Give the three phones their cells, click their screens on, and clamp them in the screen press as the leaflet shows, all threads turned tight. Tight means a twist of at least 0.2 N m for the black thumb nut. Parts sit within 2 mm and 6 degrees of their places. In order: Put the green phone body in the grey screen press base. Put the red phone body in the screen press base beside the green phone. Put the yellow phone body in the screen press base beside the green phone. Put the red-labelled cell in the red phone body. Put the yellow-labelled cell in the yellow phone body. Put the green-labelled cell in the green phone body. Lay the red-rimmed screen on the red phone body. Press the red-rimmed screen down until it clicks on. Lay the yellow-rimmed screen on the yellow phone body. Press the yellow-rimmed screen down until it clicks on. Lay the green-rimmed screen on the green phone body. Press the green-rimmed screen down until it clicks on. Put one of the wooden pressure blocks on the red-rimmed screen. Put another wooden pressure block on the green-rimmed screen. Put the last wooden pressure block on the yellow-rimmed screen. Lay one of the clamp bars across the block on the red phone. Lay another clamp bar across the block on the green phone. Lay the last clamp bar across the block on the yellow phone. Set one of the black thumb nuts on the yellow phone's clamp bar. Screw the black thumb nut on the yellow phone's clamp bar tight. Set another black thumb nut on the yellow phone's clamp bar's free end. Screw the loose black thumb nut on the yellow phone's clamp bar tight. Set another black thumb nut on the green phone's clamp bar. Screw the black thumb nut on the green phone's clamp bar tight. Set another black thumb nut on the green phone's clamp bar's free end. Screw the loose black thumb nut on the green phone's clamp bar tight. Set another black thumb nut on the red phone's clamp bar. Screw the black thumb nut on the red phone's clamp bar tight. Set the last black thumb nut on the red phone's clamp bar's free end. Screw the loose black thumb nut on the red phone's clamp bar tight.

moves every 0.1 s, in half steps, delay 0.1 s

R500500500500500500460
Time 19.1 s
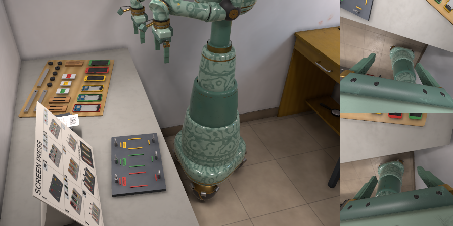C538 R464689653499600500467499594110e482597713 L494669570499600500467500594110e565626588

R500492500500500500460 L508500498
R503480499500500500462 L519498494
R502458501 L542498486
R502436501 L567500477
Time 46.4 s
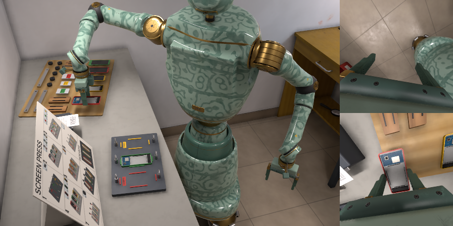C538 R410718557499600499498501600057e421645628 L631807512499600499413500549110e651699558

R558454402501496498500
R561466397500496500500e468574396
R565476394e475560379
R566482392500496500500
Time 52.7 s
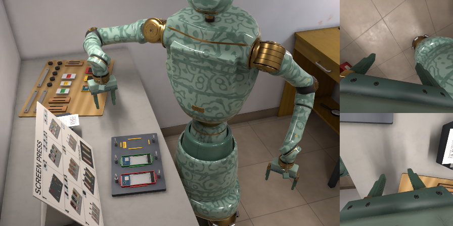C538 R433716546501600499410500456060e418669613 L631807512499600499413499549110e651699558

R461502588500440500500e535296558
R455504599498436499500e556330549
R450504609497434501500
R447506614497434501500
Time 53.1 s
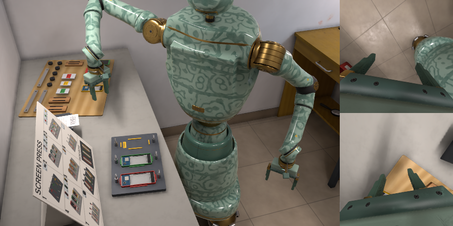C538 R424717566500600500439500421060e424630628 L631807512499600499413499549110e652699558

R448512615500438500500
R448520615500442500500
R451528610500446500500
R457540600500454500500
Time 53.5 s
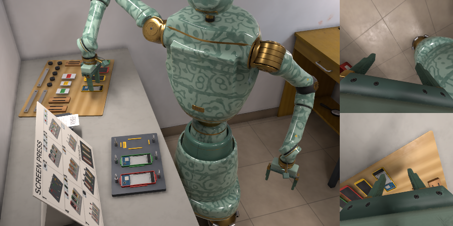C538 R412720590500600499479499402060e437618638 L631807512499600499413499549110e651699558

R467546578502464501500
R481544544502478501500e493528508
R493532517502488501500e490522501
R499516502e494512499
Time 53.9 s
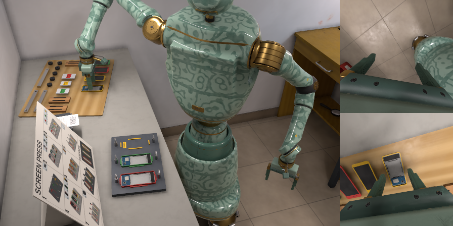C538 R406730604500600499501499400060e439623643 L631807512499600499413499549110e652699558

hold
hold
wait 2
R500506500
R499512502
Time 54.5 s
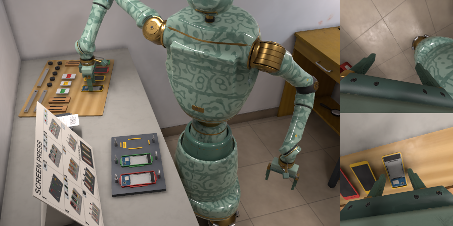C538 R406730604500600500502500400060e438623642 L631807512499600499413500549110e652699558

R499514502
R500512500
R502506501
hold
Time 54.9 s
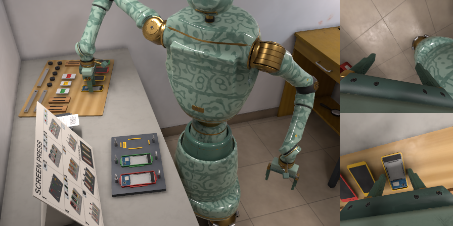C538 R406733604500600500502500400060e437625642 L631807512499600499413500549110e652699558

R500500500
R500500500500500500488
hold
hold
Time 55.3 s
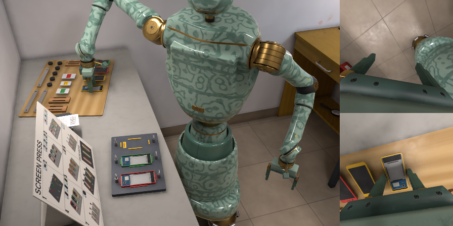C538 R406733604500600500502500400051e437625642 L631807512499600499413500549110e652699558

hold
R500498500500500500496
R500492500
R500486500
R500484500
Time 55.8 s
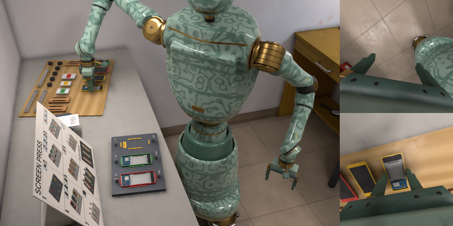C538 R406732604500600500502500400051e437624642 L631807512499600499413500549110e652699558

R500484500
R500490500
hold
R500498500
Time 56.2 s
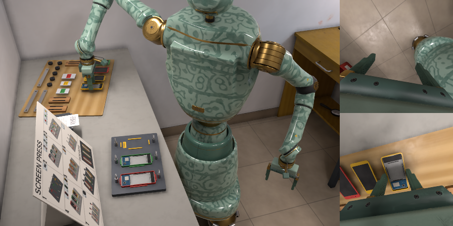C538 R406730604500600500502500400051e439623642 L631807512499600499413500549110e652699558

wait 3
R501486498
R503468495
R508446477500498500500
R517432452
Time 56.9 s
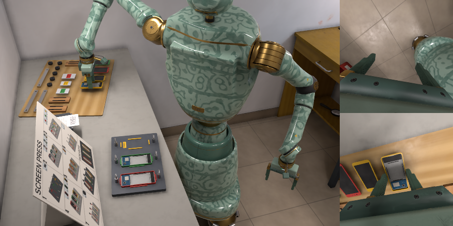C538 R406725603499600500502500400051e441619643 L631807512499600499413500549110e652699558

R527438421500498500500
R535454398500498500500
R541474383501496498500e451520464
R543488380e438544459
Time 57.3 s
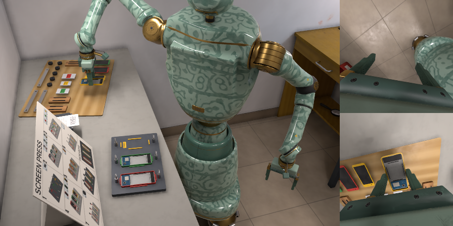C538 R411714588499600500503500400051e439616639 L631807512499600499413500549110e652699558

R545496379498496499500e431562451
R548500383e429588446
R549500393498496499500e435616448
R547500405e446664448 Le499500502
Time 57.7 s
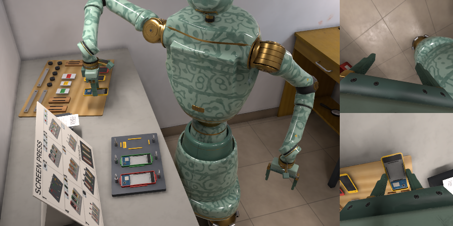C538 R421713563500600501506501400051e425629629 L631807512499600499413500549110e651699558

R548500412e465702431
R554498404499498502500e479690397
R564498396499496502500e488634368
R575498393499494502500e494578353
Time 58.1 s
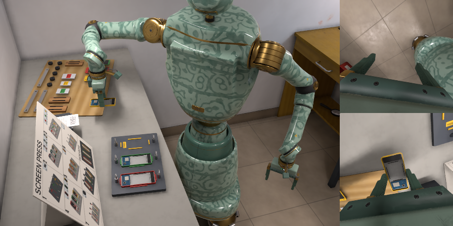C538 R434713541501600500508500400051e417672606 L631807512499600499413500549110e651699558

R581500398e503548356
R585500403500496500500e513530364
R586506405e525524370
R586520405498498499500e538530380
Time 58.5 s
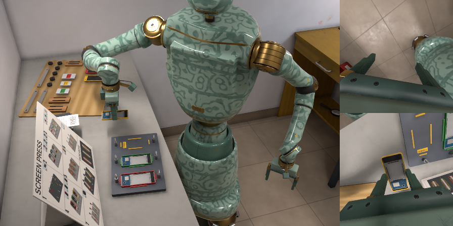C538 R451713519500600501511501401051e419680576 L631807512499600499413500549110e651699558

R578536415498498499500e547540401
R560554435e552552435
R541562458e547558469
R521554482e534550496
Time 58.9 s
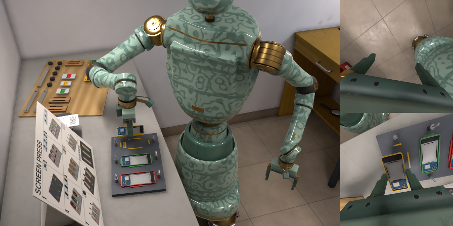C538 R466722503500600501513501401051e430689560 L631807512499600499413499549110e651699558

R506536497
R499518502
hold
hold
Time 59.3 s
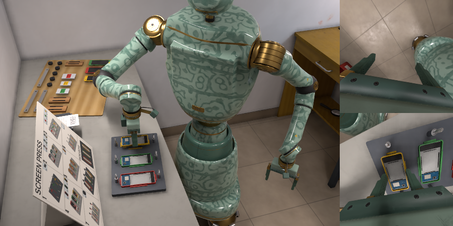C538 R468728501500600500512500401051e432694561 L631807512499600499413500549110e651699558

hold
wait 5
R502508501500498500500
R502514501
R500516500
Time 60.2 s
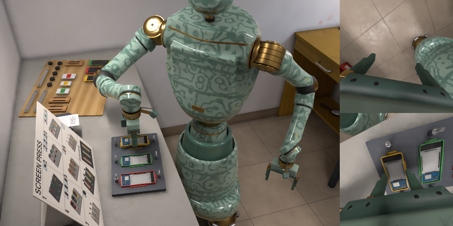C538 R468730501500600500513500401051e433695561 L631807512499600499413499549110e651699558

R500512500
R500506500498500499500
hold
hold
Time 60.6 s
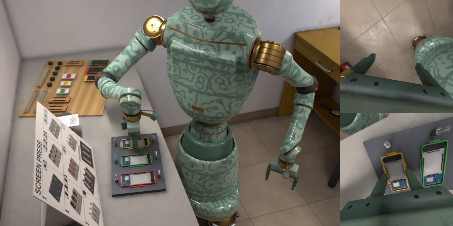C538 R468731501500600500513500401051e434696562 L631807512499600499413499549110e651699558

R500502500500500500510
R500500500500500500507
hold
hold
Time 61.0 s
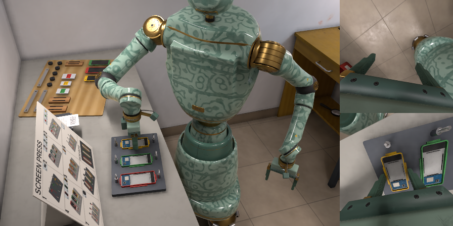C538 R468732501500600500513500401058e434696562 L631807512499600499413499549110e651699558

hold
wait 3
R498486504500502500518
R494472511
R477464533500508500500
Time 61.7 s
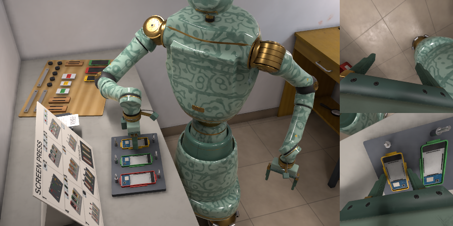C538 R468730501500600500512500401075e432694562 L631807512499600499413499549110e651699558

R459466559500514500500e456470556
R438472585500522500500e450470591
R427480601503530499500e454466618
R423486608503534499500
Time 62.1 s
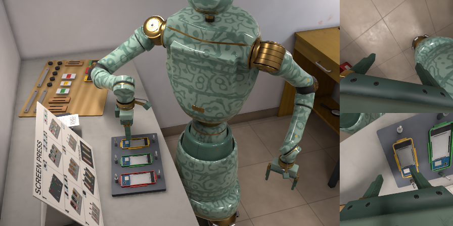C538 R460724512500600499503499400076e424689573 L631807512499600499413499549110e651699558

R422490610502538501500
R420492609502540501500
R420494609503542499500
R425496607503544499500
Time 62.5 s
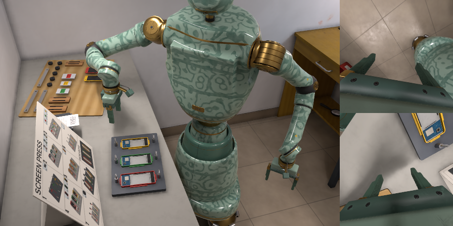C538 R441721538500600499472500404076e418672610 L631807512499600499413499549110e651699558

R429496600502542501500
R429496598500542500500e528294570
R425496600500546500500
R420496605500550500500
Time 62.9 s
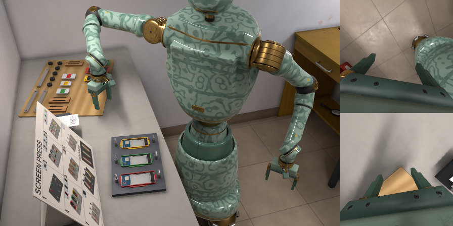C538 R427721557500600500447500415076e420643625 L631807512499600499413499549110e651699558

R419496606500550500500
R419498606500548500500
R422500606500548500500
R422502606502546501500
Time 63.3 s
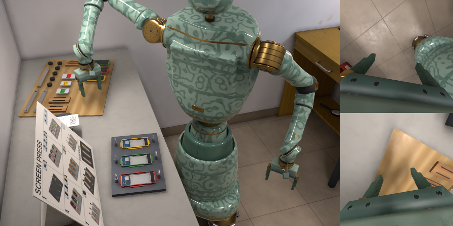C538 R410721579500600500421500439076e431620631 L631807512499600499413499549110e651699558

R422502606502544501500
R422504606502542501500e515514526
R421506607502540501500e508526527
R422510606502536501500
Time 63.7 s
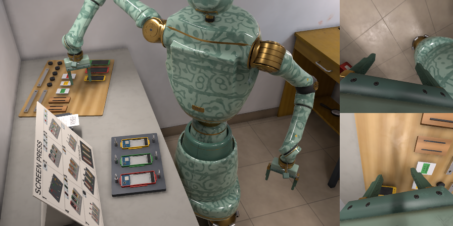C538 R393721602500600500405500468076e435619636 L631807512499600499413499549110e651699558

R422512606502532501500
R429516596502528501500
R437522582500522500500
R458526557500514500500
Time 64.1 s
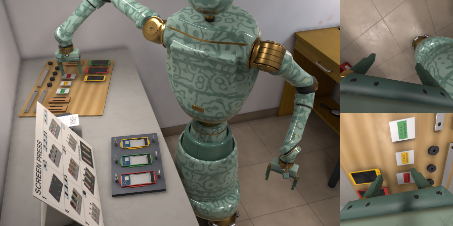C538 R375724627500600500400500494076e432629639 L631807512499600499413499549110e651699558

R477528529502508501500
R493518508
R498508499
hold
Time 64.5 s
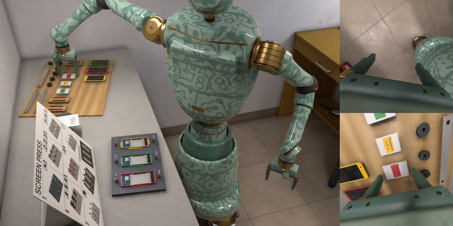C538 R370729632500600500400500500076e430633638 L631807512499600499413500549110e651699558

hold
hold
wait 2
R502504496500498500500
R501510494499496502500
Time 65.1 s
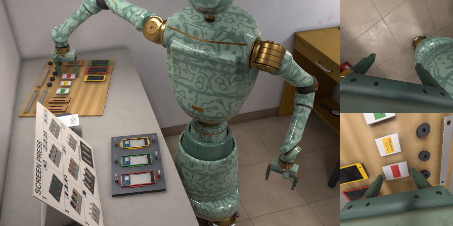C538 R370729632500600500400500499076e430633638 L631807512499600499413500549110e651699558

R501516494
R499514497
R500508500
hold
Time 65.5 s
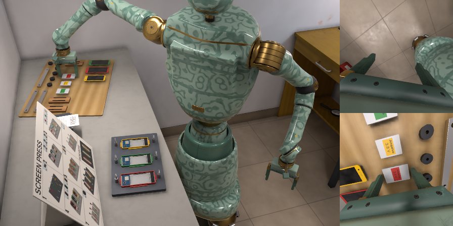C538 R370732631499600500400499498076e429634637 L631807512499600499413500549110e651699558

hold
R500500500500500500489
hold
hold
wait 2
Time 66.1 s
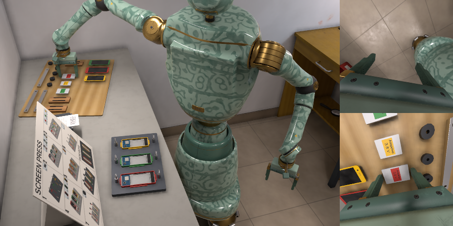C538 R370732631499600500400499498076e429635637 L631807512499600499413500549110e651699558

hold
R500498500
R500492500
R500486500
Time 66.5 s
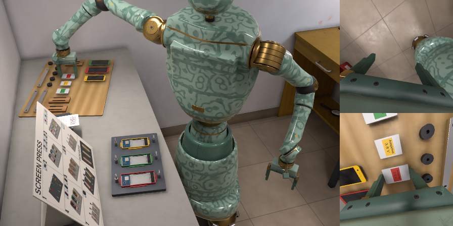C538 R370732631499600500400499498067e429635637 L631807512499600499413500549110e651699558

R502484501
R502484501
R500488500
hold
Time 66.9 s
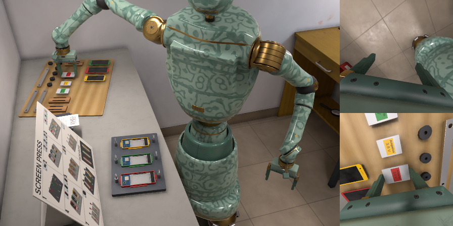C538 R371729631499600500400499498067e430633638 L631807512499600499413500549110e651699558

hold
hold
hold
Re505514512
Re510520519
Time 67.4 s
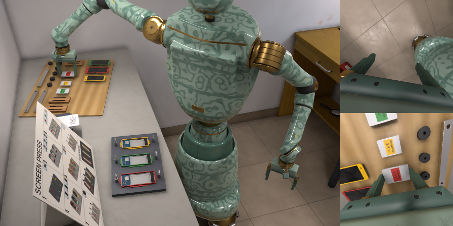C538 R370729631499600500400499498067e431633639 L631807512499600499413499549110e651699558

Re510522519
Re509520516
Re509522516
R500498500e509524516
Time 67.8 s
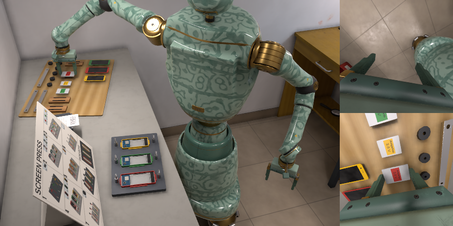C538 R370729631499600500400499498067e433638643 L631807512499600499413500549110e651699558

R501486498
R505474491500498500500
R520458468
R536450442
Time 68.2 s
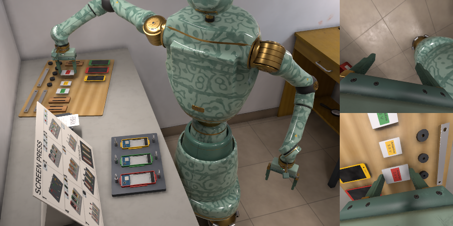C538 R372724628499600500400499497067e436637645 L631807512499600499413500549110e651699558

R549452419
R557460404
R563470393501498498500
R566478392e498486492
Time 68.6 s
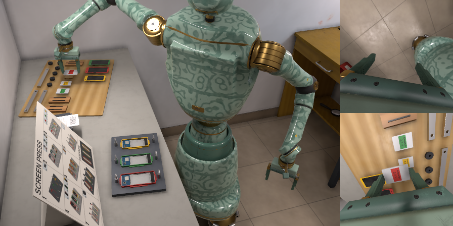C538 R383715609499600501400499497067e439629646 L631807512499600499413500549110e651699558

R567484390498498499500e490496490
R567486390498498499500e480502482
R567490390e470508472
R567492389499496497500e462522466
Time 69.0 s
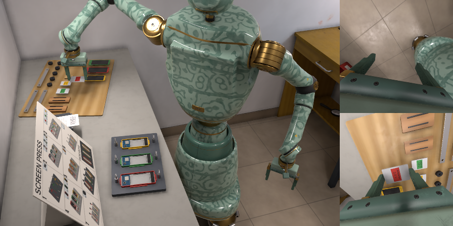C538 R397712586498600500400499496067e435630642 L631807512499600499413500549110e651699558

R565494390
R564494391498498499500
R566496392498498499500
R567498390500496500500
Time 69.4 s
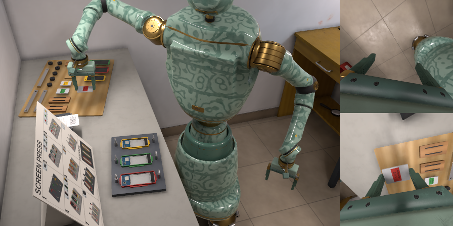C538 R411711563499600500400499493067e425639632 L631807512499600499413500549110e651699558

R564498391
R562500390498498499500
R562500390e468604387
R564500391500498500500
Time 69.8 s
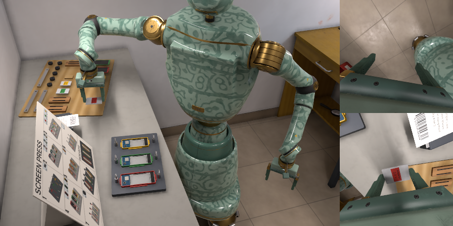C538 R423711543500600500400500492067e417656618 L631807512499600499413500549110e651699558

R565500390
R567502390499498502500
R566502392497498501500
R566504392498498499500
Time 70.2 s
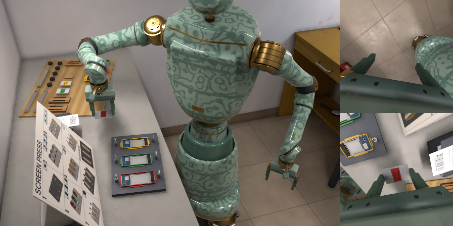C538 R437711519499600500400499490067e414670590 L631807512499600499413500549110e651699558

R564506391498498499500
R564508391500498500500e542518382
R564510391500498500500e552520385
R566512392498498499500e560516394
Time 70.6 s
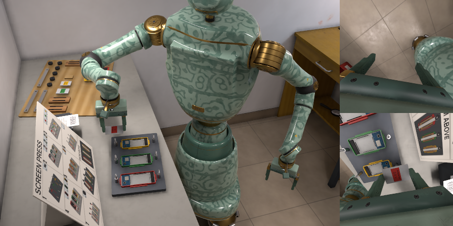C538 R453712493499600501401499488067e424675557 L631807512499600499413500549110e651699558

R566516392e570514401
R563518393498498499500e580514407
R563528393498498499500
R561536397
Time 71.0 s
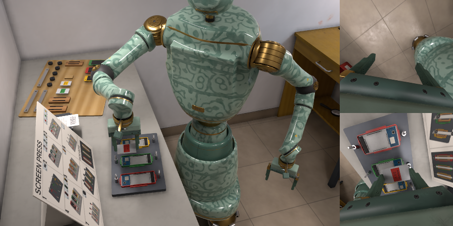C538 R467716470499600501401499487067e441677536 L631807512499600499413500549110e651699558

R553546411
R542556427
R524554456
R510542482
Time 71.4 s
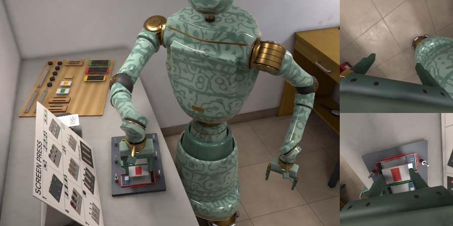C538 R476726455499600501401499486067e459679524 L631807512499600499413499549110e651699558

R499524497
hold
hold
hold
